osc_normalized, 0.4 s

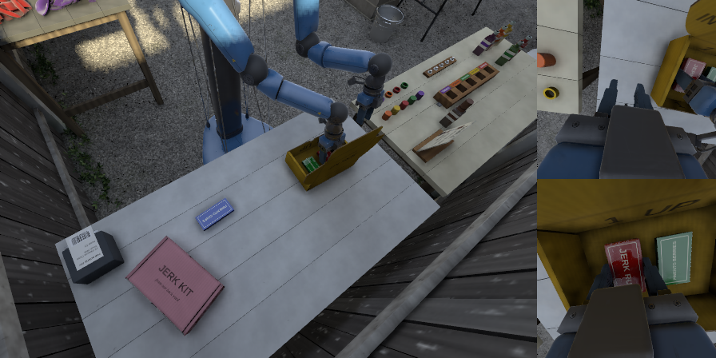R 574 100 25, 25 -1 -97, -6 -100 0, 56. L 541 279 129, 24 0 -97, 0 -100 0, 32. Base. Camera 827 -465 893, -32 31 -90, 57 82 8

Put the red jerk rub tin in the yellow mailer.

[-0.004, -0.001, -0.020, -0.002, 0.003, 0.000, -0.40, 0.000, 0.000, 0.000, 0.000, 0.000, 0.000, 0.31, 0.000, 0.000, 0.000]
